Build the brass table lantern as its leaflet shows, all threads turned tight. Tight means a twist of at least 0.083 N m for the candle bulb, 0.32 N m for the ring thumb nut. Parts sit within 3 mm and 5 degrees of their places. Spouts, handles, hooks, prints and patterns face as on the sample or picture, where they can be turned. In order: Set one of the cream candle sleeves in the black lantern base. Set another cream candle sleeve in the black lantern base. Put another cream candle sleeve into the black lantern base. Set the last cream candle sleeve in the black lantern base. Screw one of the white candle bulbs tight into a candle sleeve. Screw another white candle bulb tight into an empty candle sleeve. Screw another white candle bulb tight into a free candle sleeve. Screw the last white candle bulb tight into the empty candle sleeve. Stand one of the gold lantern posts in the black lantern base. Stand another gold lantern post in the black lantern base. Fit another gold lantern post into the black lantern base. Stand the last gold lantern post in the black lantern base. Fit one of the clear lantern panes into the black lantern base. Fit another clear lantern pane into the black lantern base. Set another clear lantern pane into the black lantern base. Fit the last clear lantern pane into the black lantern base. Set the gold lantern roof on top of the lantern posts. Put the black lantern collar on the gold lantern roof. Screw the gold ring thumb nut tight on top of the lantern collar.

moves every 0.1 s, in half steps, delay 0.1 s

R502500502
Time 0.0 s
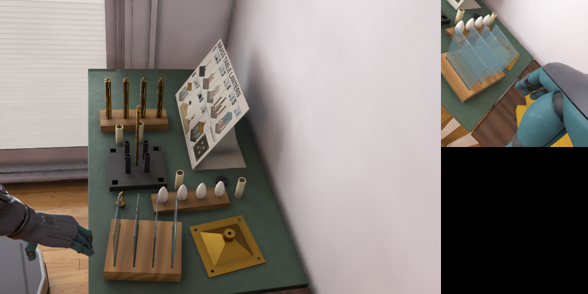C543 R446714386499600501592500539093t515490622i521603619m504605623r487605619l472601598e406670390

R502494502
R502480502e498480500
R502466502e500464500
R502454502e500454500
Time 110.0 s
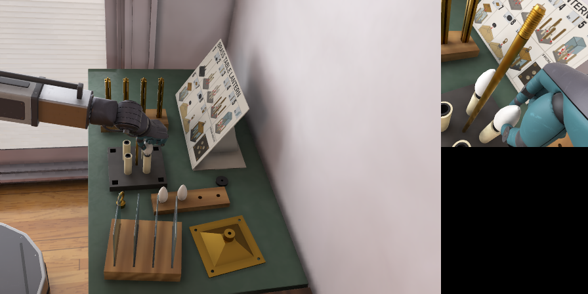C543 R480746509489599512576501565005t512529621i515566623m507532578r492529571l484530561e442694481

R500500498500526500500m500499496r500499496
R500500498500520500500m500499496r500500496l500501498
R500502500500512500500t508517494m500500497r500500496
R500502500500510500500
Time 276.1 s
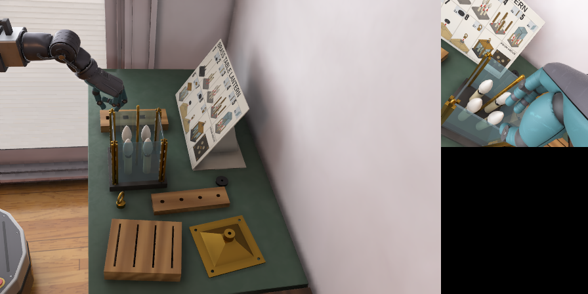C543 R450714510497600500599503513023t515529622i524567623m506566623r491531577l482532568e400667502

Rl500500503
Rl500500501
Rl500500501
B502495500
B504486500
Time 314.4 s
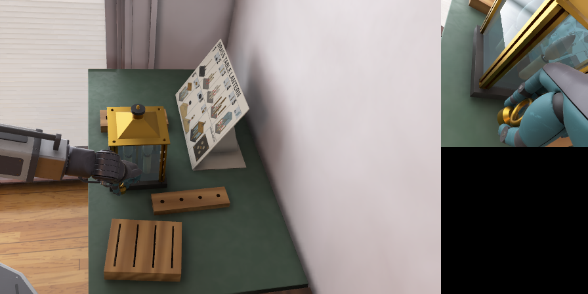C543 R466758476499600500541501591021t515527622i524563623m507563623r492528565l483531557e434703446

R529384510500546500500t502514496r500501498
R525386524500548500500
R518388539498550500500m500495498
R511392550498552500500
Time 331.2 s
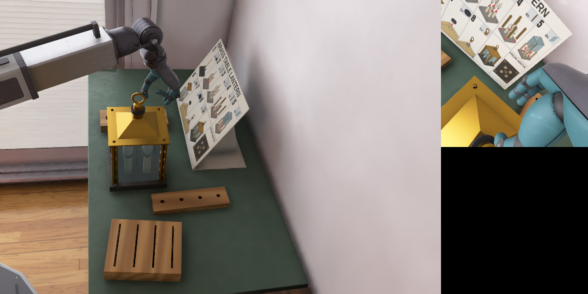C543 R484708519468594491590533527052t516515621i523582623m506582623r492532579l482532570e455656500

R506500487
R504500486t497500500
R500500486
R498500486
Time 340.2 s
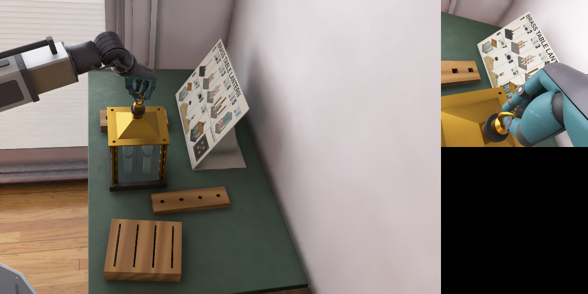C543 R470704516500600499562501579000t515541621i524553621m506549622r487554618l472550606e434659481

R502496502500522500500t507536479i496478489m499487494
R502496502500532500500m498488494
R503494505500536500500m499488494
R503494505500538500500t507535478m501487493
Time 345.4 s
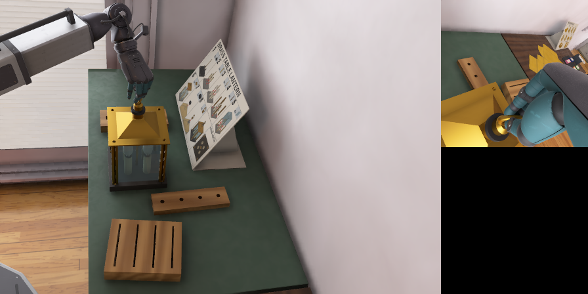C543 R473704516499600499565500424000t510537622i520549619m503550624r487560620l472550606e434658518

R504492501502494500500
R502494500500488500500t502501499i500501500m501500499r500501499l500502500
R502496500500482500500i500501500m500500499l500502501
R500498500500484500500t503498499i500505501m500505499r500505500l500505501
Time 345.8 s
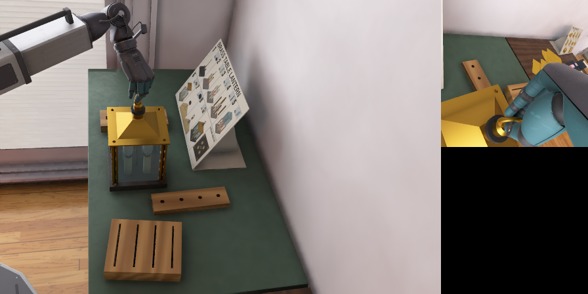C543 R473704516499600500572500430002t509534622i519551620m504552624r487561620l472552606e432657517

Rt505496499i501510503m500513500r501507500l500511501
Rt506493499i501513503m501514499r501509500l501510501
Rt505490499i501512502m500512499r500510500l499513500
R502488498t502490501i501511501m500509500r500510500l499512500
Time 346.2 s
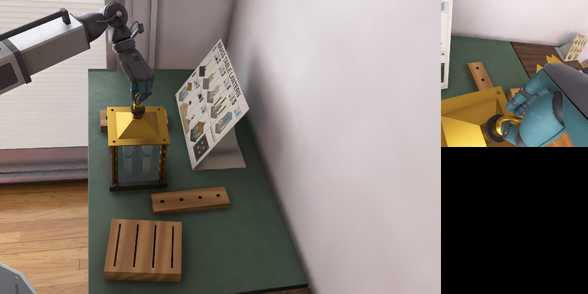C543 R473703517499600500574500432023t515527621i520564623m504566623r488572620l472564608e432657516

R502470498t500491501i501511500m500509500r500511500l500513499
R501454492t499491501i500511500m500510500r500511500l501511499
R498442486t499490500i500511499m500510500r500511500l501511498
R489440464t500492500i500509500m500508500l501508498
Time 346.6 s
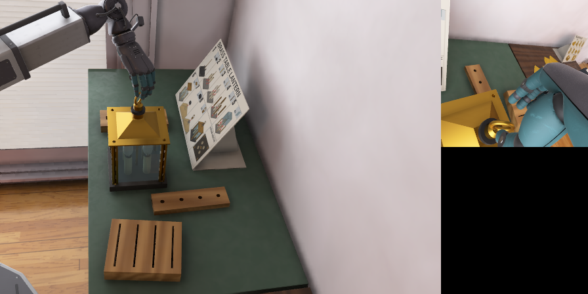C543 R473694515499600500574500432048t515516622i521578623m504579623r487586620l472580607e432649515

R479448434t500496500i500505500r500503500l500505499
R476456420t500499500r500500499
R476460420500500500500r500498500
R480466432r500498500
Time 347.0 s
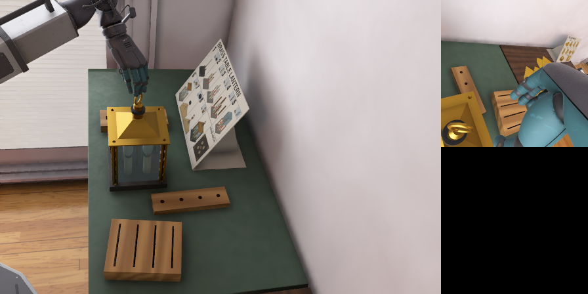C543 R467683500500600500574501432056t515512622i521583623m504583623r487588619l472585606e426641501

R487476450r500497500
R494486471r500497500
R500496488r500497500
R502500498500500500500
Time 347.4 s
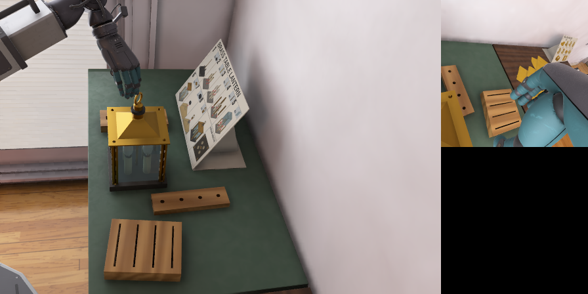C543 R465680492499600500574501433056t515512622i521583623m504583623r487584620l472585606e423638494

hold
hold
R502500498
hold
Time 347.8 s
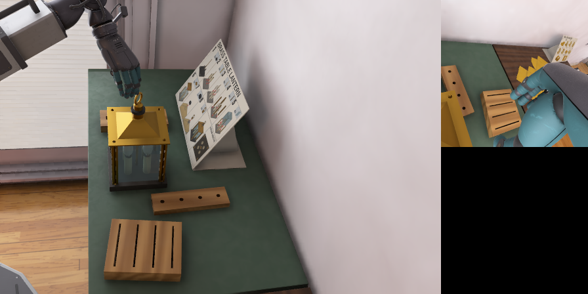C543 R465680493500600500574501433056t515512622i521583623m504583623r487584620l472585606e423638494

hold
hold
hold
hold
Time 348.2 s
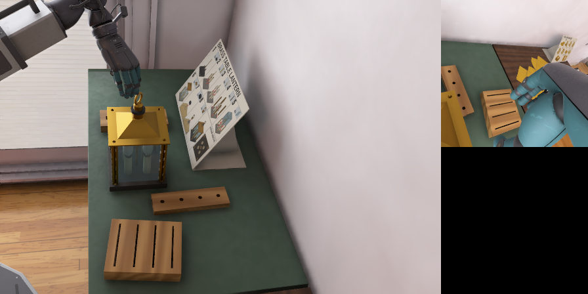C543 R465680493500600500574501433056t515512622i521583623m504583623r487584620l472585606e423638494

done
